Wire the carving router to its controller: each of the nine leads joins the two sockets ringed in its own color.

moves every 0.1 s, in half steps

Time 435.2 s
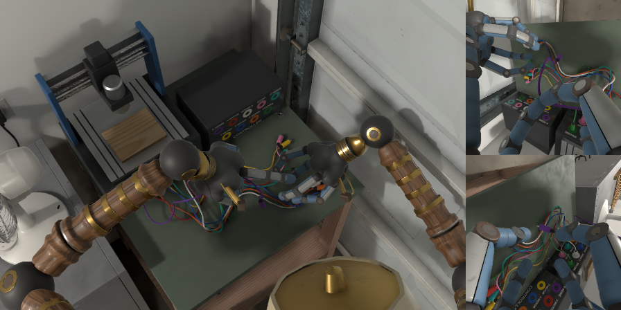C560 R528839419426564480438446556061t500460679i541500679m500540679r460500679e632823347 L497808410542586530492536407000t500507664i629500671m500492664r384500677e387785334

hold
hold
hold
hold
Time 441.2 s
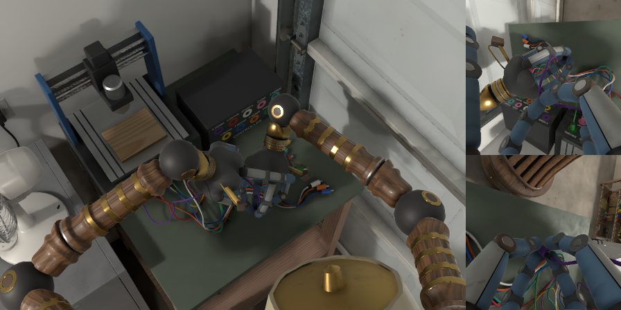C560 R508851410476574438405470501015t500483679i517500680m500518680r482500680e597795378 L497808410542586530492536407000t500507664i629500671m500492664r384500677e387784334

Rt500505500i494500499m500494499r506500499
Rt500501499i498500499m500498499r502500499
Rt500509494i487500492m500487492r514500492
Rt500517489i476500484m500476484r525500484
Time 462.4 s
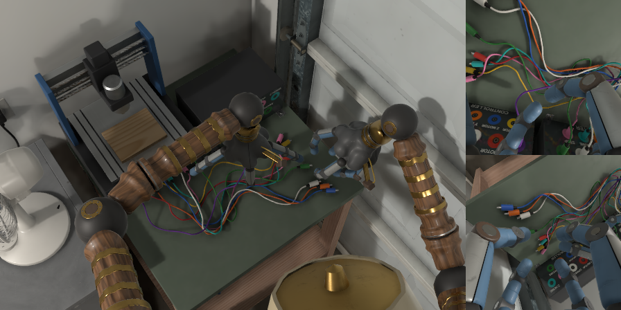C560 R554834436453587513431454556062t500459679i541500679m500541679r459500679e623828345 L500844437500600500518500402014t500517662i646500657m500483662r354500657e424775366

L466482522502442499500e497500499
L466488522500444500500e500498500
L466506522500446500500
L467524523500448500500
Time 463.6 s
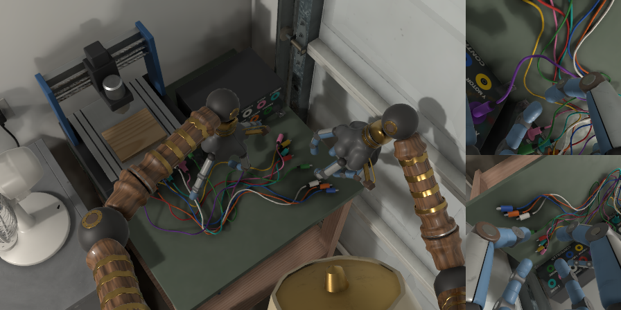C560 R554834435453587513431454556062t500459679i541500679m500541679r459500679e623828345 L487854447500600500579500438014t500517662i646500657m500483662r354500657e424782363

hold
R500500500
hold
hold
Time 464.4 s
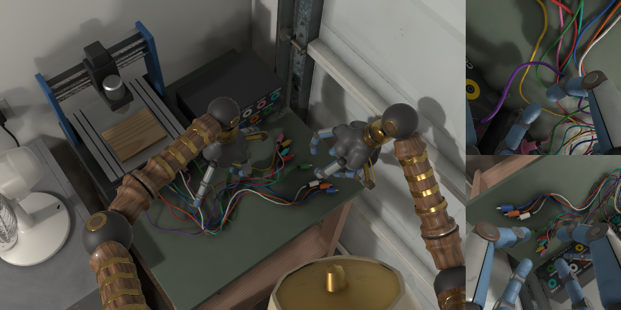C560 R555834436453587513431454556062t500459679i541500679m500541679r459500679e623828346 L487864447500600500583500444019t500519663i646500657m500481662r354500657e425785362

L498548495502490499500
L500540496500494500500
L500532496
L500526496500498500500
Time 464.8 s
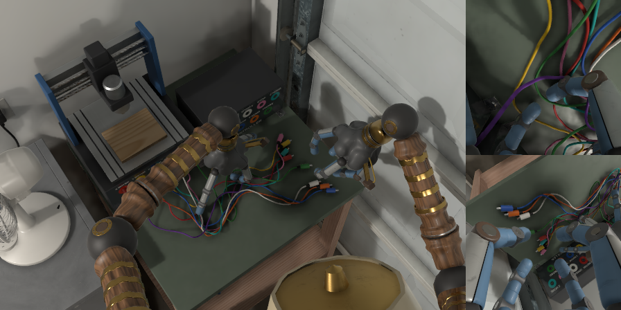C560 R555834436453587513431454556062t500459679i541500679m500541679r459500679e623828345 L486873446500600499585500447019t500519662i646500657m500480662r353499656e427790361

L501514497502498499500r501501501
Lt500501501
L499504498t500498501m500502500
Lt500496501m500505500
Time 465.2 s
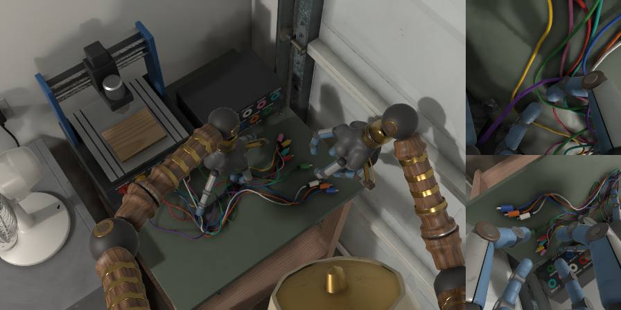C560 R555834436453587513431454556062t500459679i541500679m500541679r459500679e623828345 L487874446500600499585499447018t500518663i646500657m500481663r352499656e428791361

hold
Lt500495500m500505500
Lt500501500m500505500
Lt500501500m500505500
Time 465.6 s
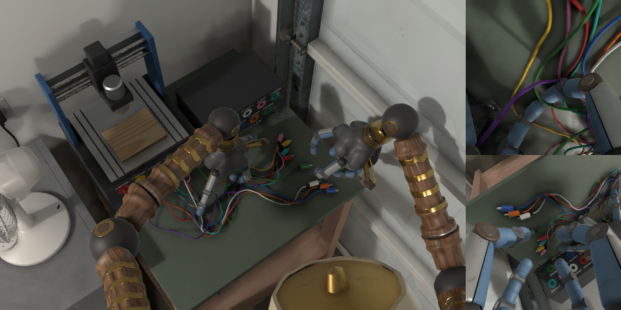C560 R555834436453587513431454556062t500459679i541500679m500541679r459500679e623828345 L487874446500600499585499447009t500516663i646500657m500487663r352499656e428791361

Lm500505500
Lm500505500
Lm500505500
Lm500506501
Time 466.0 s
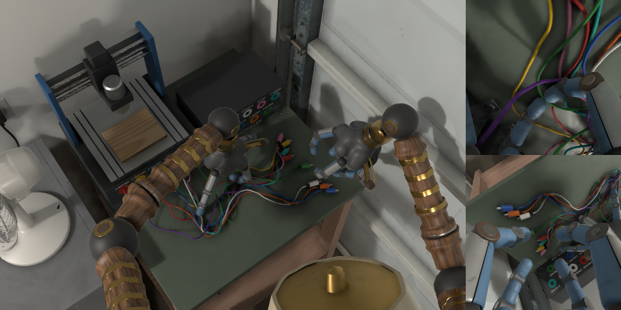C560 R555834436453587513431454556062t500459679i541500679m500541679r459500679e623828346 L487874446500600499585499448003t500516663i646500657m500493663r352499656e428791361

Lm500506501
Lt500498499m500502498
Lt500495497i495500504m500505495r506501505
Lt500492495i493500506m500509491r507501506
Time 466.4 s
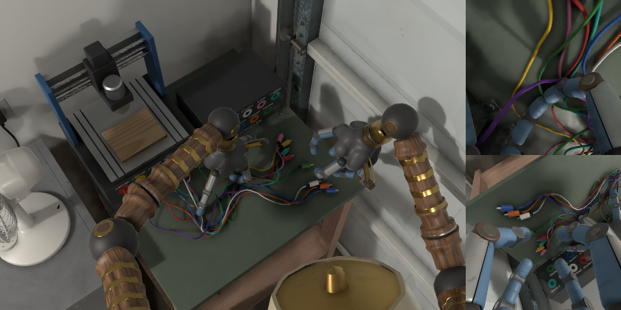C560 R555834436453587513431454556062t500459679i541500679m500541679r459500679e623828346 L487874446500600499585499448000t500515662i644500660m500496662r354499657e428791361

Lt500492495i492500506m500511491r507501506
Li492500506r508501506
Li492500506r508501506
Li492500506r508501506
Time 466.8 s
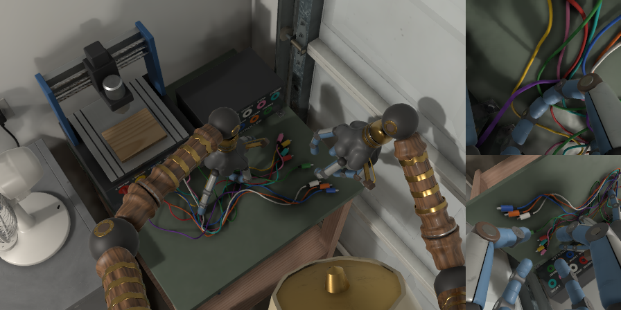C560 R555834436453587513431454556062t500459679i541500679m500541679r459500679e623828346 L487874446500600499585500448000t500513661i638500664m500498661r359499661e428791361

Li492500506r508501506
hold
L498492496i492500506e500492504
L498474496r508501506e496484506
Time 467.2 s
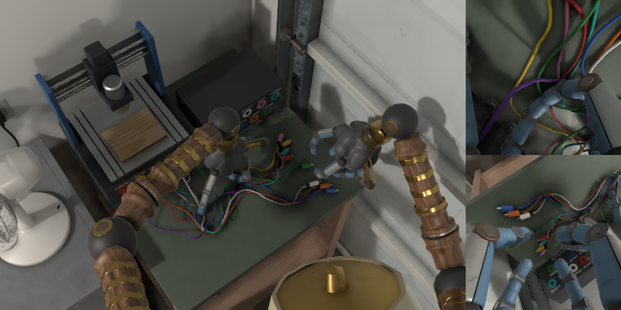C560 R555834436453587513431454556062t500459679i541500679m500541679r459500679e623828346 L487872446500600499585500448000t500513661i633500668m500498661r363500664e427790361

L499454498i492500505r508501506e494480507
L499440498i492500505r508500505e492474508
L499430498i493500504r508500505
L499424498i493500504r508500505
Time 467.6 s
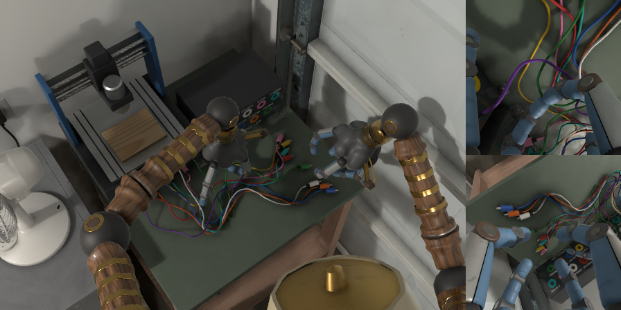C560 R554834436453587513431454556062t500459679i541500679m500541679r459500679e623828345 L487859446500600500585500448000t500513661i624500674m500498661r372500671e424785362

R499500498 L501446497i496500502r508500505
L499476498i497500501r509500504
Li497500501r508500504
Li497500501
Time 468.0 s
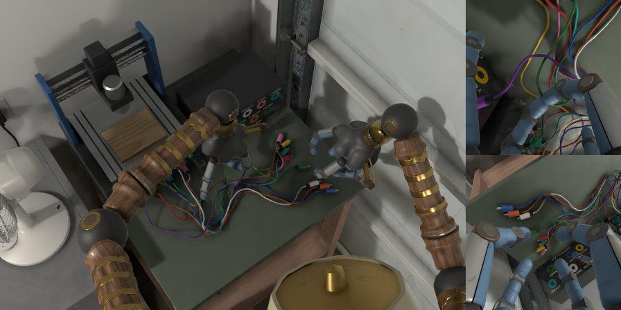C560 R554834436453587513431454556062t500459679i541500679m500541679r459500679e623828345 L486854446500600500585500448000t500513661i619500676m500498661r383500676e423783363

Li496500501
L501496497t500496497i502500499m500506494r497500499
L501490497t500499499i515500492m500496498r484500491
Lt500503501i521500487m500488501r476500485
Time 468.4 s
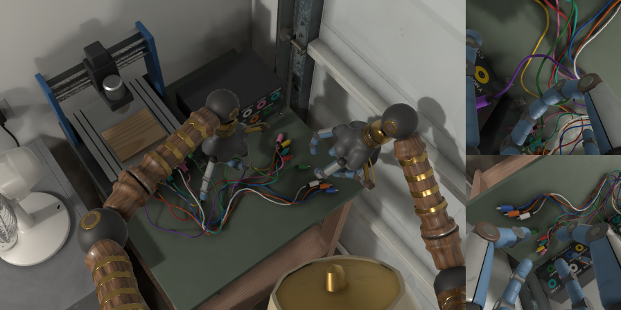C560 R554834436453587513431454556062t500459679i541500679m500541679r459500679e623828345 L487853446500600500585500448000t500513661i626500672m500494661r374500672e423782363

L499494498t500504502i520500486m500487502r479500486
L499498498t500504502i515500489m500489502r486500489
Lt500502501i510500492m500495501r492500493
Li505500496
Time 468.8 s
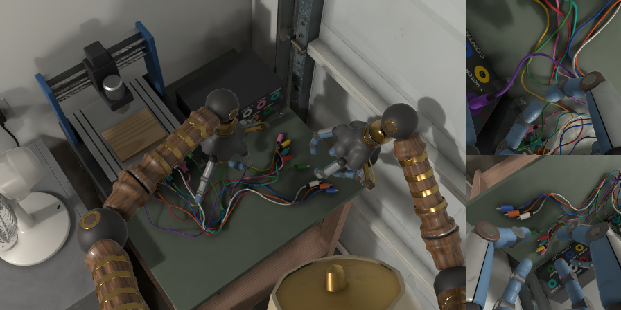C560 R554834436453587513431454556062t500459679i541500679m500541679r459500679e623828345 L487853446500600500585500448015t500517663i645500658m500483663r356500658e423782363

hold
Lt500499500
R508484483505504507500 L508494494500512500500
R522458462514514516500 L525484487500534500500e511486510
R532440444520520522500 L539476479500548500500e512480512
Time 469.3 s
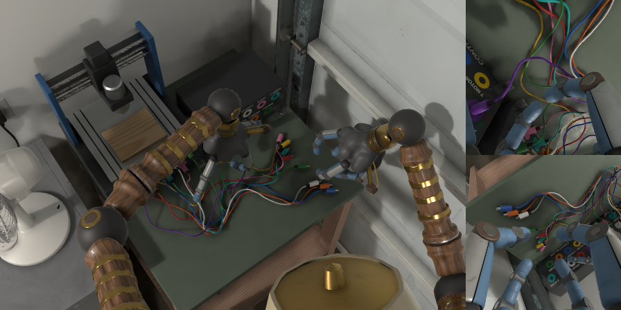C560 R557830433449584520436448557062t500459679i541500679m500541679r459500679e623832340 L489852445500600500578500438014t500516663i646500657m500483663r354500657e423781363

R534436439521522523500 L540474478500552500500e515482513
R526452454517518519500 L539478480500552500500e516484512
R510478478508508509500 L538478483500552500500e519484513
L538478483500552500500e519484513
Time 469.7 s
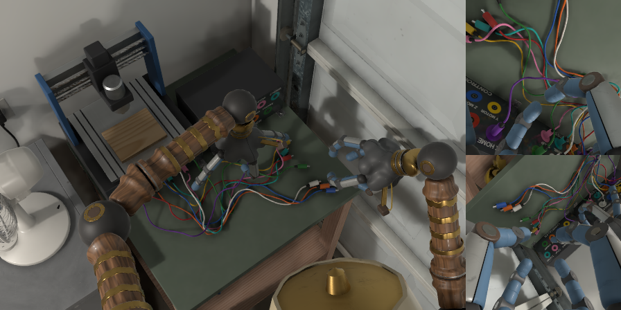C560 R562820424443573537451434556062t500459679i541500679m500541679r459500679e621841326 L498847441500600500548500412014t500516663i646500657m500483663r354500657e425777366

L540480482500552500500e516484511
L539480480500552500500e518486512
L539478479500552500500e521486513
L539482479500550500500e524488514
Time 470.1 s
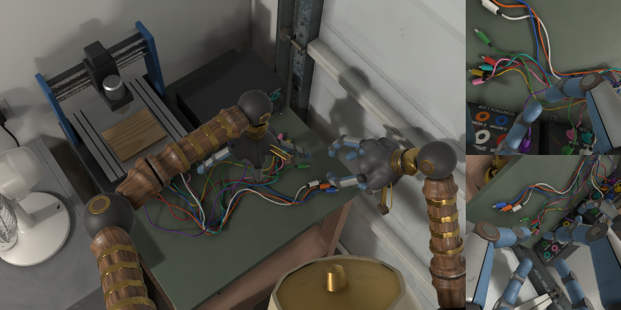C560 R562820424442573536451434556062t500459679i541500679m500541679r459500679e622841327 L507843437500600501509501400014t500516663i646500657m500483663r354500657e428773368

L539494480499548498500e523490512
L539510480499546498500
L538528481500544500500
L539544480500542500500
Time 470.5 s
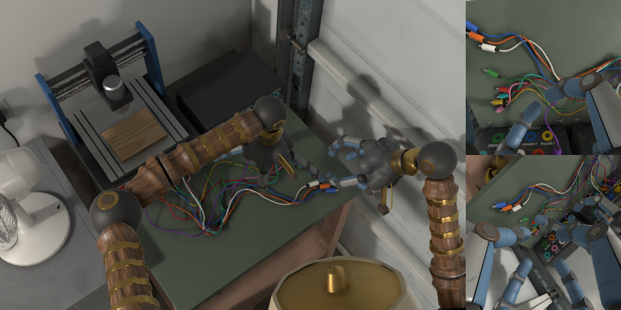C560 R562820424442573536451434556062t500459679i541500679m500541679r459500679e622841327 L516845433500600500473500404014t500516663i646500657m500483663r354500657e433773370

L538556481500540500500
L528546485500530500500
L513522490500514500500
hold
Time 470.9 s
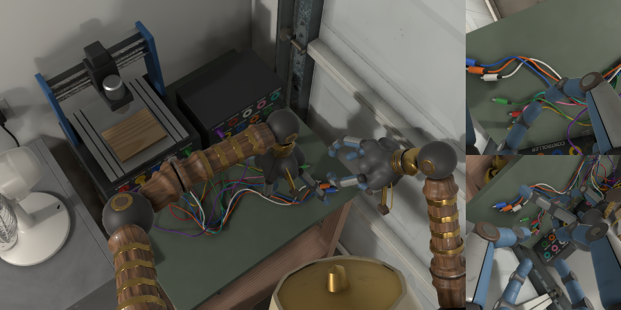C560 R562820424442573536451434556062t500459679i541500679m500541679r459500679e622841327 L522854431499600500452500412014t500516663i646500657m500483663r354500657e437777370

hold
hold
hold
L502524499
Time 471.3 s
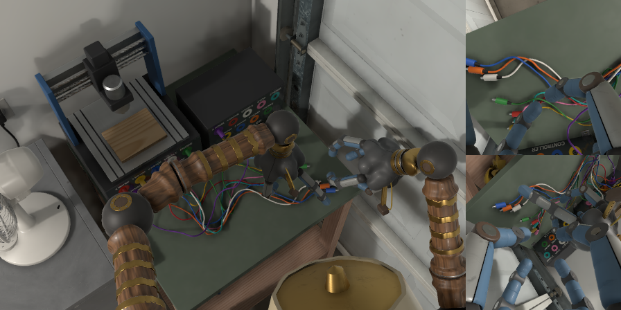C560 R562820424442573536451434556062t500459679i541500679m500541679r459500679e622841327 L522854431500600500453500412014t500516663i646500657m500483663r354500657e437777370

L502552499500502500500e511522495
L501562497e514524496
L501554497e513524494
L501548497502502499500e513526494
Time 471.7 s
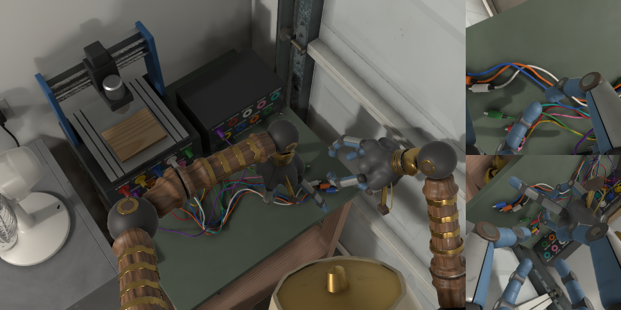C560 R562820424442573536451434556062t500459679i541500679m500541679r459500679e622841327 L523866431500600500452499412014t500516663i646500657m500483663r354500657e440782369

L501542497e511522495
L499532498
L498520496t500503500m500497500
L496508495t500509500m500492500
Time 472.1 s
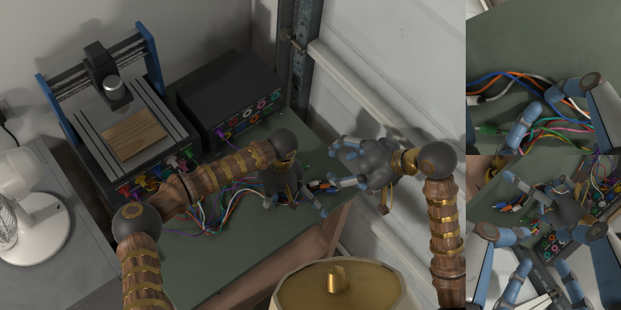C560 R562820424442573536451434556062t500459679i541500679m500541679r459500679e622841327 L523873431500600500451500413014t500516661i646500657m500482663r354500657e441786368

L495504493t500511501
L494502492t500512503
L494500492t500510504
L496500491
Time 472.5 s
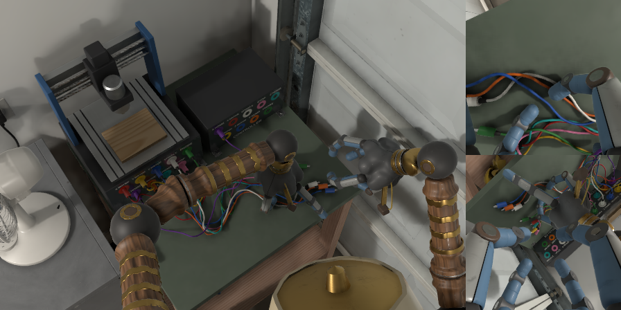C560 R562820424442573536451434556062t500459679i541500679m500541679r459500679e622841327 L522874430500600500451500413030t500525660i646500657m500475663r354500657e440786367

L496500491t500507504
Lt500506505
L496500495t500505505
L496492495t500504505
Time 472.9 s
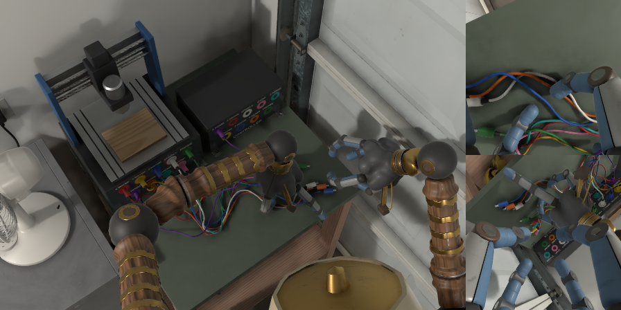C560 R562820424442573536451434556062t500459679i541500679m500541679r459500679e622841327 L522873429500600500451500413032t500527661i646500657m500475663r354500657e439786367

L496484495t500502503m500503500
L499486498t500493500m500505500
L500490500t500488498
L501494502t500493499m500505500
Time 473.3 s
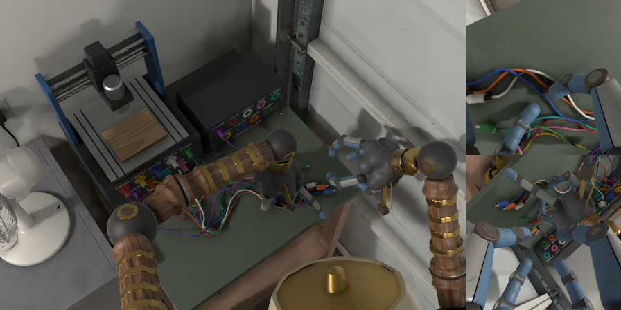C560 R562820424442573536451434556062t500459679i541500679m500541679r459500679e622841327 L522871429500600500451500413024t500522663i646500657m500479663r354500657e438786367

L501498502t500495499m500504500
L501500502t500498498i499500501m500504498r501500501
L501502502t500498500i500500501m500502500r499500500
L500510500t500498499i499500501m500503498r501500501
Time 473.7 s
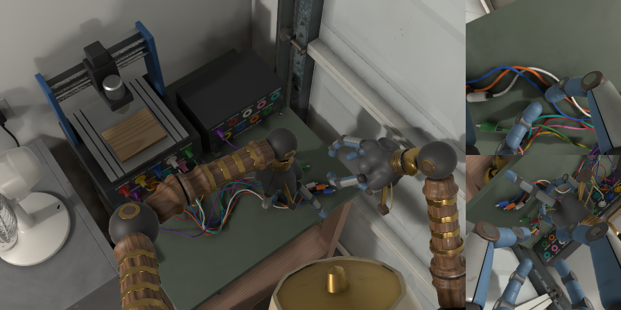C560 R562820424442573536451434556062t500459679i541500679m500541679r459500679e622841327 L522872430500600500451500413015t500518662i646500658m500483662r354500657e439786368

L499518498t500496498i494500505m500506496r506500505
L498512496t500500501i500500499m500500501r501500500
Li505500496r498500498
Lt500503503i506500494m500502503
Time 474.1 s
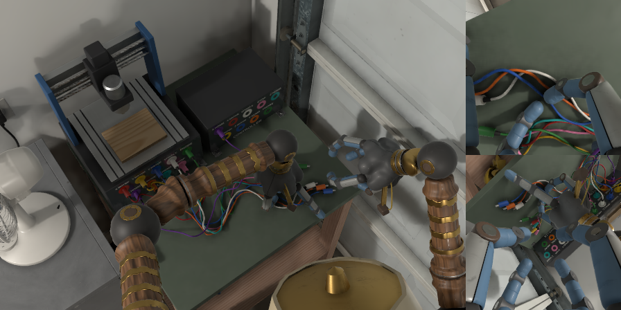C560 R562820424442573536451434556062t500459679i541500679m500541679r459500679e622841327 L522874430500600500451500413010t500515661i641500662m500485662r356500659e440787367

Lt500503502r498500499
L499504498m500505500
Lm500505500
Lm500505500
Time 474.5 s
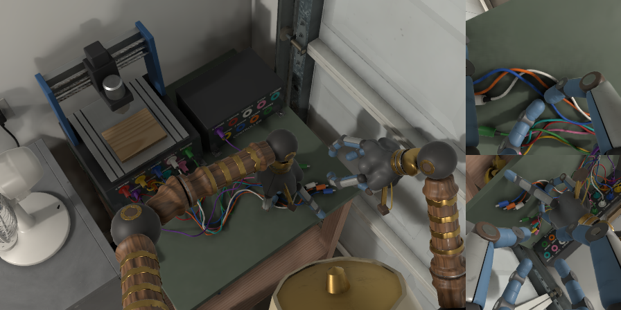C560 R562820424442573536451434556062t500459679i541500679m500541679r459500679e622841327 L522874430500600500451500413006t500516661i640500662m500490663r353500657e440787367

Lm500505500
Lm500506501
Lm500506501
Lt500501501m500502498
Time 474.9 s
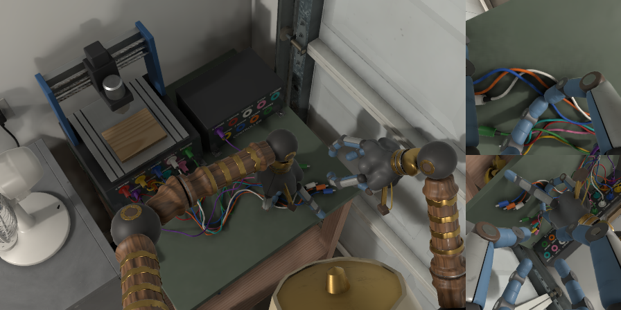C560 R562820424442573536451434556062t500459679i541500679m500541679r459500679e622841327 L522874430500600500451500413000t500516661i640500662m500497663r354500657e440787367

Lt500497499i503500498m500504494r503500503
Lt500494497i499500501m500508491r507500506
Lt500494497i494500504m500510491r508500507
Li491500507m500509492r508500506
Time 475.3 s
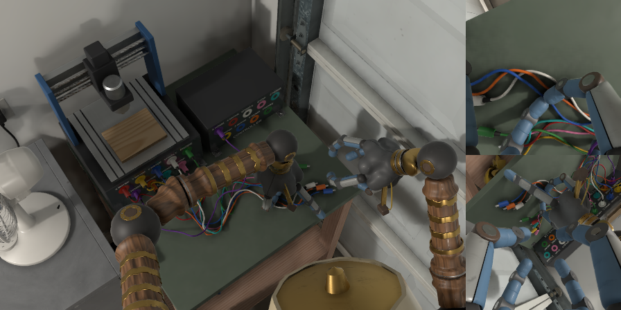C560 R562820424442573536451434556062t500459679i541500679m500541679r459500679e622841327 L522874430500600500451500413000t500515660i640500663m500497661r359500662e440787367

R499498498 Li492500506r508500506
L499502498500500500500i492500506r508500506
Lr508500506
Li492500506
L499496498
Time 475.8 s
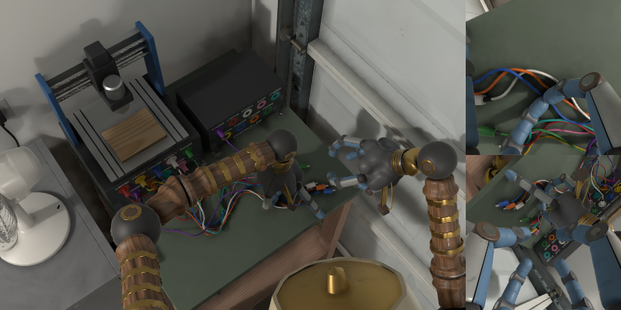C560 R562820424442573536451434556062t500459679i541500679m500541679r459500679e622841327 L522873430500600500451500413000t500515660i637500665m500497661r363500665e440787367

L497476497i492500506r508500506e495484504
L493452494502498499500r508500505e485476505
L487432490503498497500r504500503e471474500
L479424483503496492500r502500501e455478492
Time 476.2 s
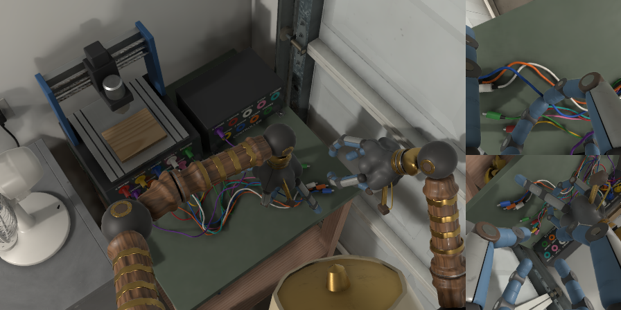C560 R562820424442573536451434556062t500459679i541500679m500541679r459500679e622841327 L521862429502600502452502412000t500514660i630500671m500497661r371500671e436782368

L468422477504490485500r503500502e429488477
L456426469508486479500r501500500e405502459
L446432462512482473500e389516437
L442440458513480470500
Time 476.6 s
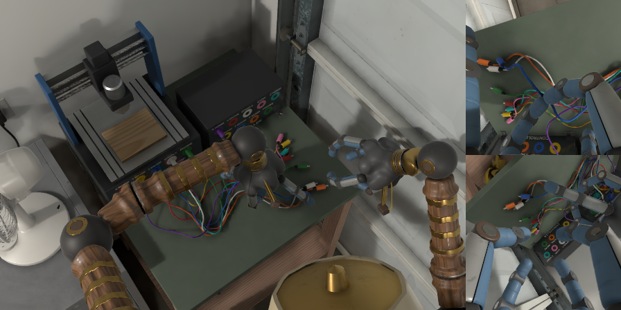C560 R562820424442573536451434556062t500459679i541500679m500541679r459500679e622841327 L512847422518598511464517408000t500514660i630500671m500497661r377500675e415782359

L448446462513480470500
L459456468510484474500
L473464479508488479500
L484470489505490487500
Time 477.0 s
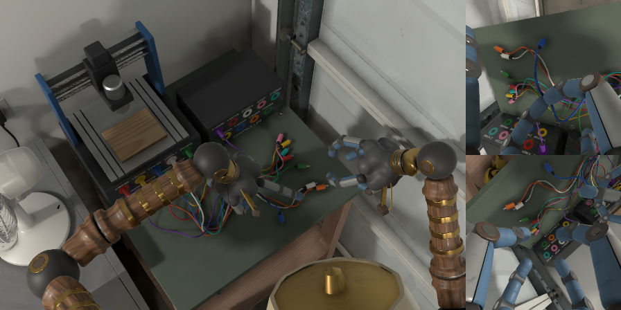C560 R562820424442573536451434556062t500459679i541500679m500541679r459500679e622841327 L504837417533592522479529407000t500514660i630500671m500497661r378500675e398789343

L493476494504492489500e483506481
L498478496503496492500
L498476496503496492500
L501476497503496492500
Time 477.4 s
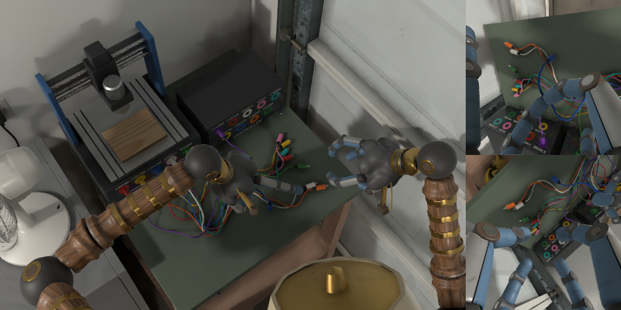C560 R562820424442573536451434556062t500459679i541500679m500541679r459500679e622841327 L504832417538589525485533407000t500514660i630500671m500497661r378500675e395790339

L499476498503494492500
L499474498504494494500
L500468496504496494500
L501462497502498495500
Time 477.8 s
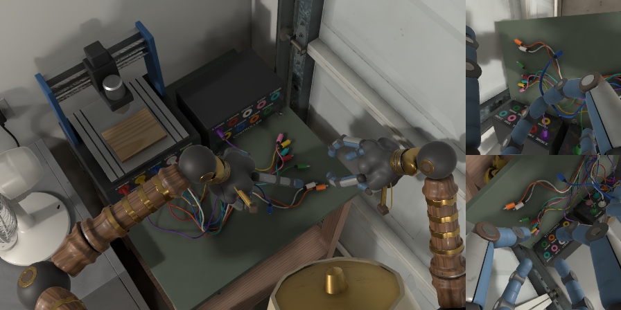C560 R562820424442573536451434556062t500459679i541500679m500541679r459500679e622841327 L504826417541586529490536407000t500514660i630500671m500497661r378500675e393791337

L499452498501498497500
R490504498495498502500 L501444497e496470515
R459516496484492509500 L501438497502500499500e496462517
R432528495473486514500 L502444499e498468516
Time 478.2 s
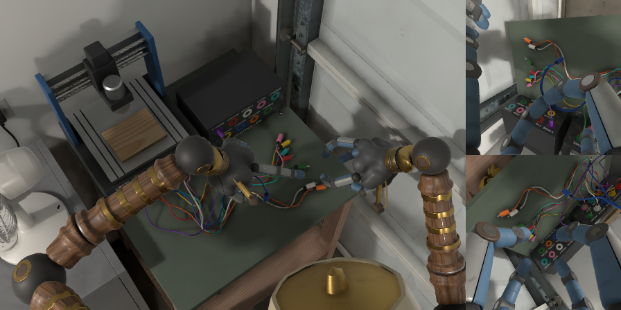C560 R555822423438573527451436560062t500459679i541500679m500541679r459500679e621840329 L504814417542586530491537407000t500514660i630500671m500497661r378500675e392786339

R420534496469482514500 L499468498
R420536496467482515500 L499490498
R421534495468482516500e481480537
R431528493473484514500e483484531
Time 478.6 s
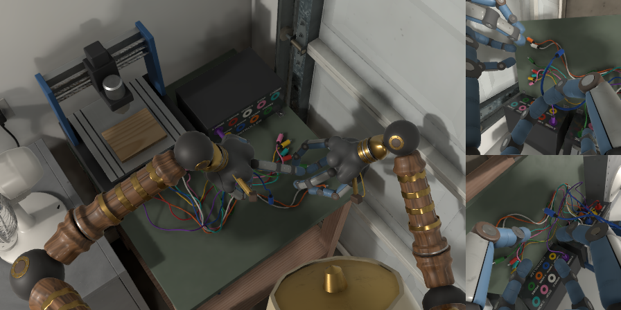C560 R537830422428569500449447568062t500459679i541500679m500541679r459500679e617837337 L504811417542586530491537407000t500514660i630500671m500497661r378500675e392783340

R463514495486492508500e488490518
R489504496
hold
hold
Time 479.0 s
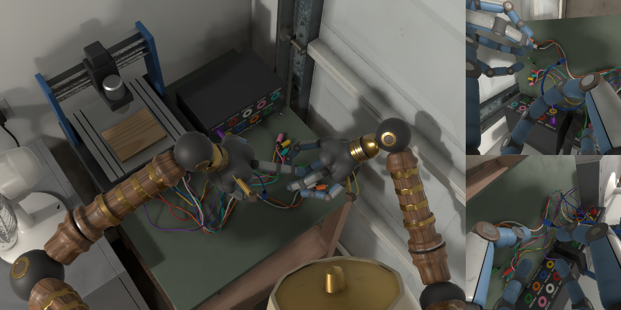C560 R534831421426567496449448568062t500459679i541500679m500541679r459500679e615836339 L504811417542586530491537407000t500514660i630500671m500497661r378500675e392783340

hold
hold
L502498499
L502498499
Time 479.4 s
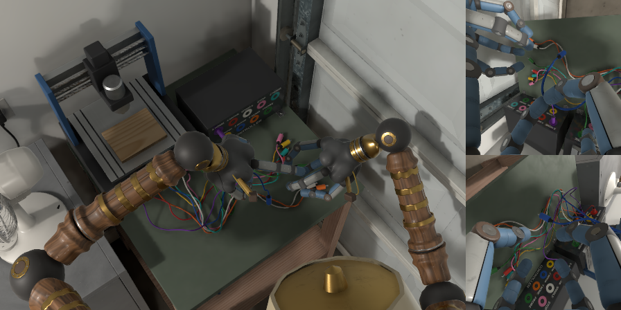C560 R534832422426567496449448568062t500459679i541500679m500541679r459500679e615836338 L504811417542586530491537407000t500514660i630500671m500497661r378500675e392783340

hold
hold
hold
hold
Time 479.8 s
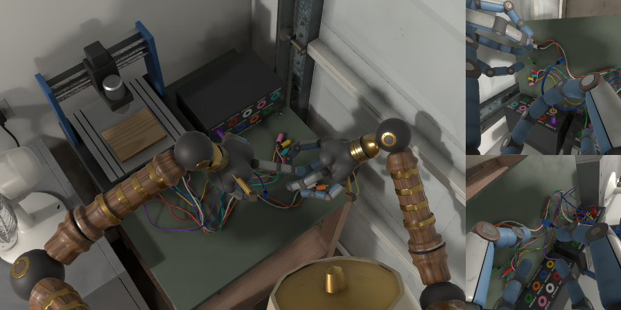C560 R534831422426567496449448568062t500459679i541500679m500541679r459500679e615836338 L504811417542586530491537407000t500514660i630500671m500497661r378500675e392783340

hold
hold
hold
hold
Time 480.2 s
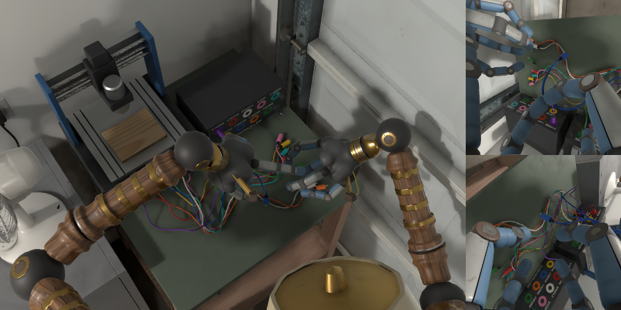C560 R534831422426567496449448568062t500459679i541500679m500541679r459500679e615836338 L504811417542586530491537407000t500514660i630500671m500497661r378500675e392783340

hold
hold
hold
hold
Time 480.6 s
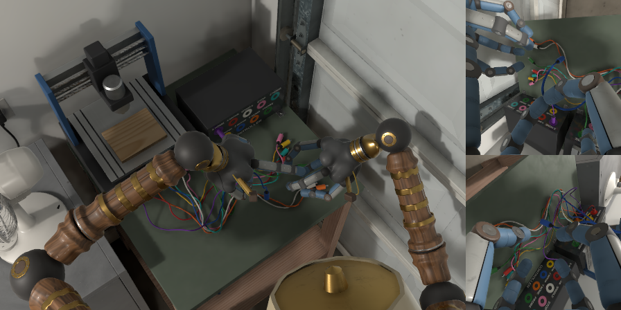C560 R534831422426567496449448568062t500459679i541500679m500541679r459500679e615836338 L504811417542586530491537407000t500514660i630500671m500497661r378500675e392783340

hold
L501488497
R501496497 L501478497
R499484498 L501476497
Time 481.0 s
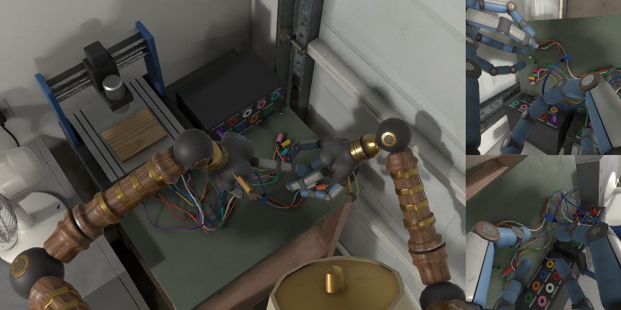C560 R534831422426567496449448568062t500459679i541500679m500541679r459500679e615836338 L504809417542586530491537407000t500514660i630500671m500497661r378500675e392782341

R497470499 L501476497
R497466497 L501476497
R497466497 L501476497
R497464497 L501476497
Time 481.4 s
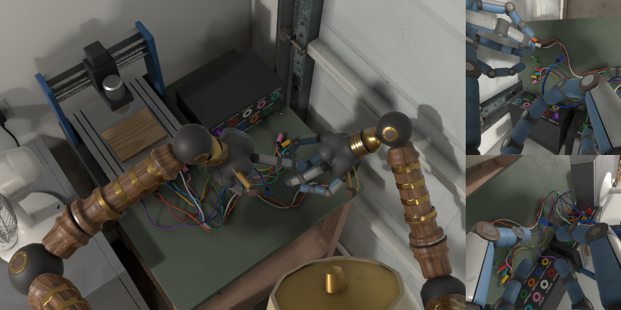C560 R533824422426568496449448568062t500459679i541500679m500541679r459500679e616834342 L504804417542586530491537407000t500514660i630500671m500497661r378500675e392779342

R497466499 L502476499
R499480498 L502484499
R499492498
hold
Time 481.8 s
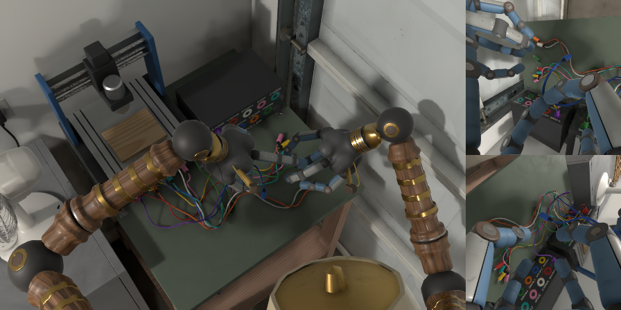C560 R533820422426567496449448568062t500459679i541500679m500541679r459500679e616832344 L504801417542586530491537407000t500514660i630500671m500497661r378500675e393778343

hold
hold
hold
hold
